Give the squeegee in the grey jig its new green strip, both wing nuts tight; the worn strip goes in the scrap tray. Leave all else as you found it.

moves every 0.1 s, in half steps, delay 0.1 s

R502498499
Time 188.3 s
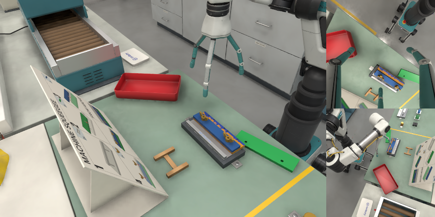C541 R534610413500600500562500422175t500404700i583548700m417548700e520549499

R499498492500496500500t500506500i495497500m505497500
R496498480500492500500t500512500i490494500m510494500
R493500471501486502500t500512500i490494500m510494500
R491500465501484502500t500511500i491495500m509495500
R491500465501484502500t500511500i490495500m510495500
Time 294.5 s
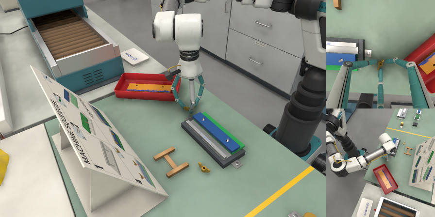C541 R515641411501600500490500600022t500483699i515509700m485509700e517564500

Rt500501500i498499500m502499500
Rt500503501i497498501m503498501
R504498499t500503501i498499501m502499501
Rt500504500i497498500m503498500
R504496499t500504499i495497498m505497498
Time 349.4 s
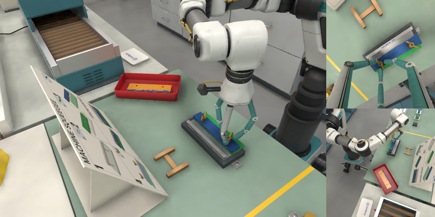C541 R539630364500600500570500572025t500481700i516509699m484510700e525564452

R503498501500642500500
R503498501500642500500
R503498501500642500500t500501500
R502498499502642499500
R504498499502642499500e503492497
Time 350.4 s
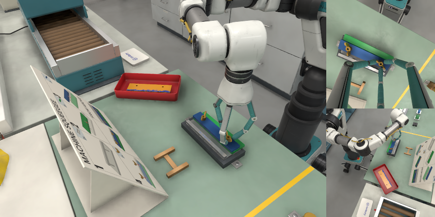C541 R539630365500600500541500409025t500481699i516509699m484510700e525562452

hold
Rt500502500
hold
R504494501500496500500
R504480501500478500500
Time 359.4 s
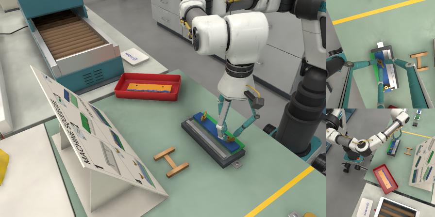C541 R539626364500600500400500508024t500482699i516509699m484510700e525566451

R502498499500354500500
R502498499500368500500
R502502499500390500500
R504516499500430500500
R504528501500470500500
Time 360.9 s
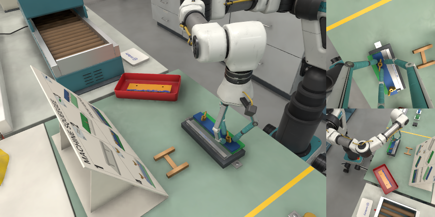C541 R539630365500600500416500554024t500482699i516509699m484511700e525568452

R504498499500648500500
R504498499500650500500
R504498499500650500500m500495499
R504496499501648502500
R503496497501648502500
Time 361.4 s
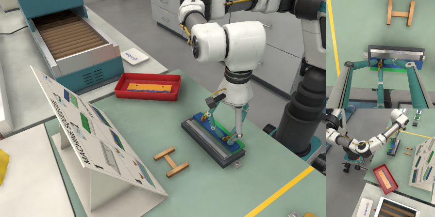C541 R539630365501600500501500600025t500482699i516509699m483510699e525568452

R503496497501648502500
R503498497500650500500m501495499
R502498499500650500500e499494504
R502498499500648500500
R502496499501648502500m500495500
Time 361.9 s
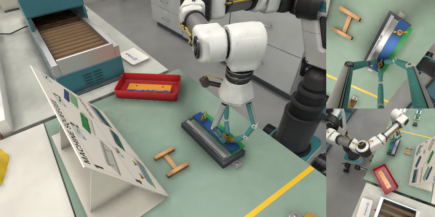C541 R540630365500600500591500542024t500482699i516509699m484509699e525567452

R501498497501648502500
R499498498501650502500m501495500
R500498500500650500500
R498496501498646501500m501496499
R498498501500632500500
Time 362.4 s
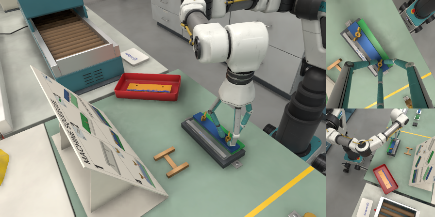C541 R540630364500600500570500429024t500482699i516509699m483509700e525566452

R498498501500610500500
R501498502500570500500m501497499
R503498501501534502500
hold
hold
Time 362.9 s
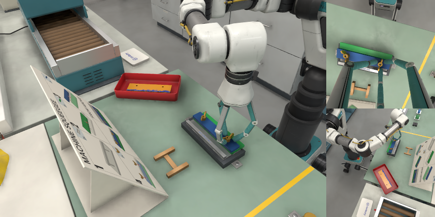C541 R539630364500600500527500404024t500482699i516509699m484509700e525566452

hold
R503480501500478500500
R503466501500450500500
R503466501500416500500
R503480501500390500500m501498499
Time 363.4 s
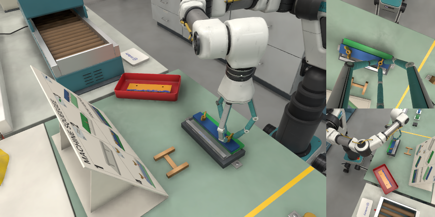C541 R539626365500600500550500413023t500482699i516509699m484506699e525564452

R503494501500374500500m500502500
R502498499500368500500m500503501
R503498501500366500500m499503501
R503498501500366500500
R503498501500366500500
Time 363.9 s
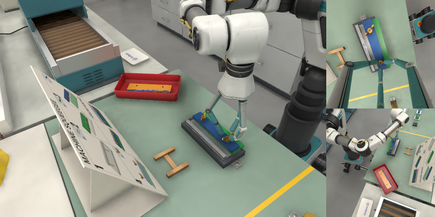C541 R539626365500600500600500493024t500482699i516509699m484509700e525565452

R503498501500366500500
R503498501500366500500
R502498499501366502500
R502498499498366501500
R504496501500366500500
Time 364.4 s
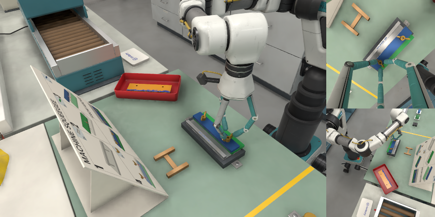C541 R539626365500600500567500575024t500482699i516509699m484509700e525565452

R503496501500366500500
R503496501500368500500
R503498501500380500500
R503502501500396500500
R503516501500432500500
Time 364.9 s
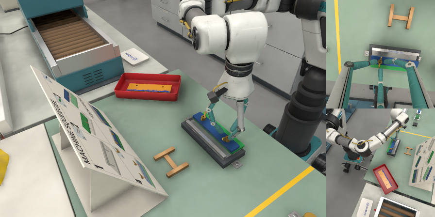C541 R539626365500600500476500597024t500482699i516509699m484509700e525566452

R504528499500470500500
R505526496500512500500
R504514494498546501500
R504502494498584501500
R504498499500610500500
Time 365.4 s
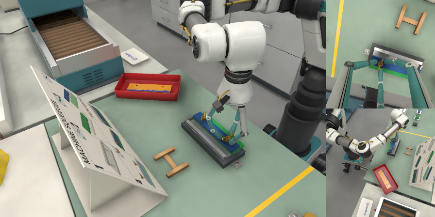C541 R539630365500600500479500598024t500482699i516509699m484511700e525569452

R504498499500626500500e501494497
R506498498500632500500m499497500
R504498499501634502500m499496500
R504498499500634500500
R501498497500634500500m498495500
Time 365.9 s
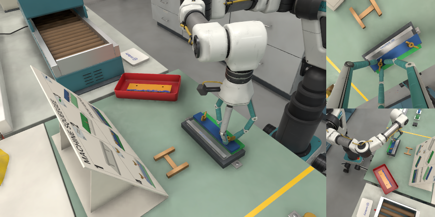C541 R539630365500600500569500572024t500482699i516509699m485512700e525567452

R501498497500634500500
R502498499500634500500m499495499
R502498499500634500500m499495499
R502498499500634500500
R502498499500634500500
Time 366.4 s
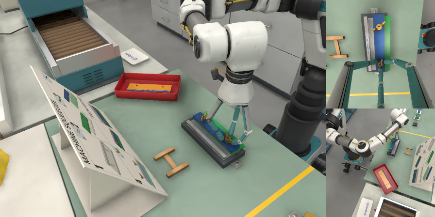C541 R539630364500600500598500480024t500482699i516509699m484510699e525567452

R502498499502634499500
R501498502500632500500m499495500
R501498502500622500500
R501496502500602500500
R501482502500546500500
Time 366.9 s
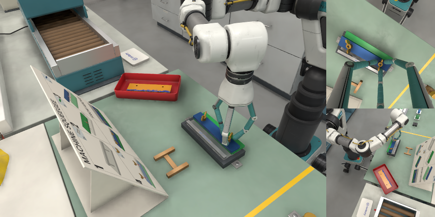C541 R539630364500600500548500412024t500482699i516509699m483509700e525567452

R503468501500486500500
R503468501500426500500m500497499
R503480501500388500500
R502492499500368500500m501501500
R500496500500360500500m501503500
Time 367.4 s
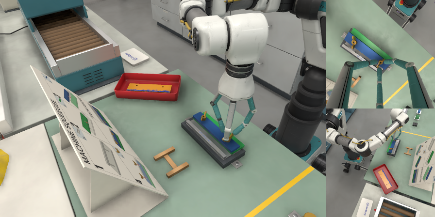C541 R539626365500600500579500439023t500482699i516509699m483506699e525566452

R500498500501358502500m501503500
R500498500501358502500m500502500
R502498499501360502500
R503498501500360500500
R501498502500360500500
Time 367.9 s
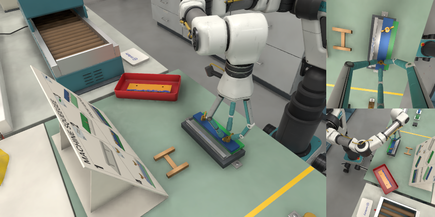C541 R539626365500600500592500540024t500482699i516509699m484509699e525566452

R501498502500360500500
R500498500500360500500
R500498500500360500500
R500498500500358500500
R501498502500358500500
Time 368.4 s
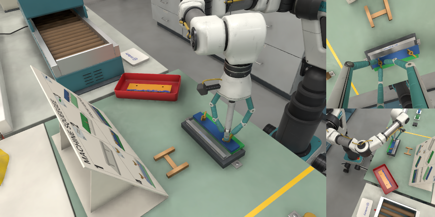C541 R538626365500600500510500599024t500482699i516509699m484509699e525567452

R501498502500358500500
R501498502498360501500
R500498500498360501500
R500498500500360500500
R502498499500360500500
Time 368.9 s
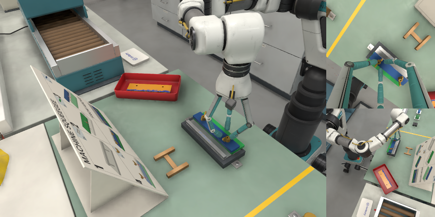C541 R537626365500600500418500557024t500482699i516509699m484509699e525567452

R502498499500360500500
R502498499500358500500
R500496500500360500500
R502496499500374500500
R503500501500394500500
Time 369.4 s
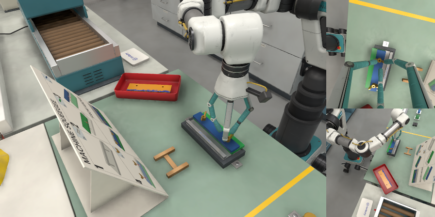C541 R537626365501600500409500458024t500482699i516509699m484509699e525567452

R503516501500432500500
R503528501500466500500
R504526499
hold
R504502499
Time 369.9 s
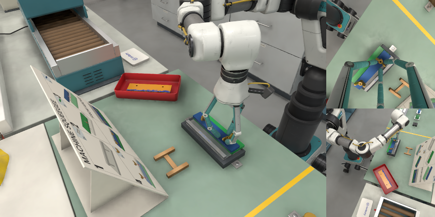C541 R537630365501600500426501433024t500482699i516509699m484509699e524569453

hold
hold
R503498501501522502500
R504498505501550502500
R506498506500582500500
R507498508500606500500e496496508
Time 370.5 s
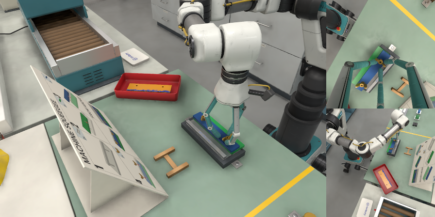C541 R537630366500600500415500447024t500482699i516509699m484509699e524570453

R510498505500620500500
R512498505500624500500t500499500
R513498502500626500500
R513496500500626500500
R512496498500626500500
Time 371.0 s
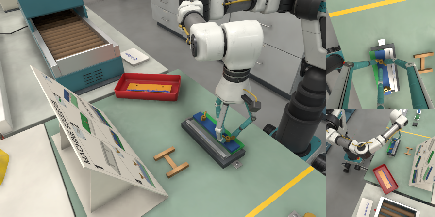C541 R539630367501600500406501533024t500482699i517509700m484509699e524569454

R512498498500624500500
R510498497501608502500t500498500
R510498497501590502500
R507498496501578502500
R507498496500572500500t500499501
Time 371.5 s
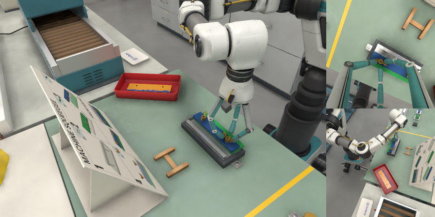C541 R541630366500600500455500589025t500481699i517509700m484509699e524569453

R507498496500572500500
R506498494500570500500i498500500
R504498494500572500500
R504498494500570500500
R503498495500572500500i496500499
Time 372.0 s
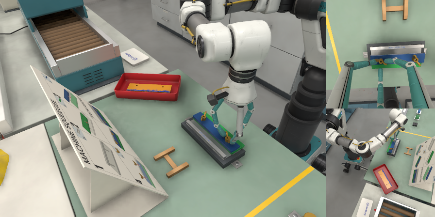C541 R542630365500600500513500599025t500482700i518509700m484509699e525569452

R503498495500572500500
R501498496500572500500
R501498496500572500500i494501498
R501498496501572502500i493501498
R499498496501568502500i492501498
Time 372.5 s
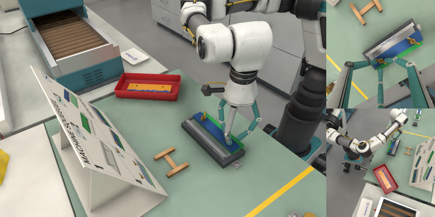C541 R542630364500600500562500579026t500482700i520509700m484509699e525569451

R499498498500556500500i490501498
R498498501500542500500t500498500
R503498501500496500500i488502498
Ri487502498
Ri486502497
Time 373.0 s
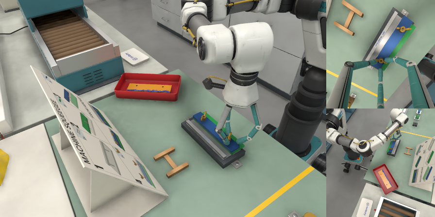C541 R542630363500600500582500557027t500482699i521508700m484509699e525569450

Rt500498500i486502497
hold
R503498501500498500500i486501497
R504496505500462500500
R503496510500420500500i485501497
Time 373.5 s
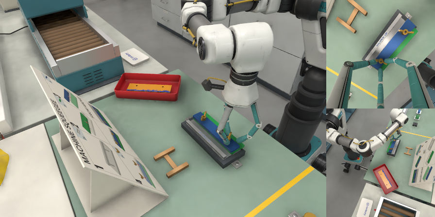C541 R541630363500600500576500565026t500481699i518509700m484509699e525569450

R503484510500418500500i486501497
R504468505500448500500t500497500i492502497m498502500
R504432501t500491500i502504498m493504500
R506400500t500488500i511507499m489507500
R514372506t500486500i522507502m486508500e513424494
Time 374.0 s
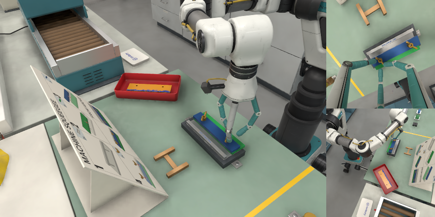C541 R542623365500600500543500590032t500473699i510514697m479512699e525564451

R525358513t500486500i524507502m485508500e516400505
R546378527t500487500i519506501m487507500e514400519
R570414543i511504501e508426525
R573456546e500462525
R561480539m499501500
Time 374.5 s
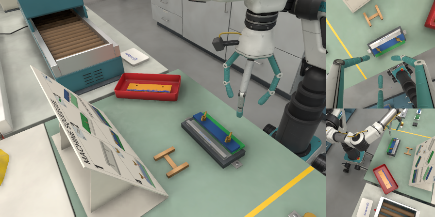C541 R548600369499600499544501590078t500454699i539523699m461522699e528548453

R539492523
hold
hold
hold
hold
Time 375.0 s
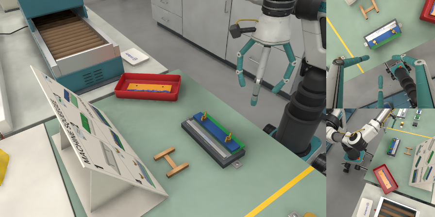C541 R556598374500600500544500590080t500454699i540523700m460523699e528546455

hold
hold
hold
hold
hold
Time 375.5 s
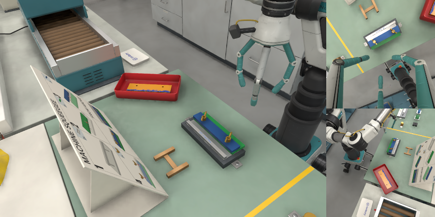C541 R556598374500600500544500590080t500454699i540523700m460523699e528546455

hold
hold
hold
hold
hold
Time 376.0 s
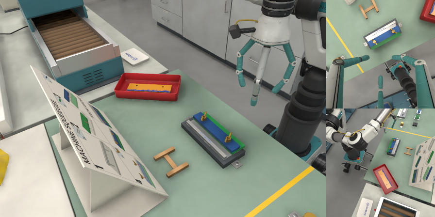C541 R556598374500600500544500590080t500454699i540523700m460523699e528546455

done
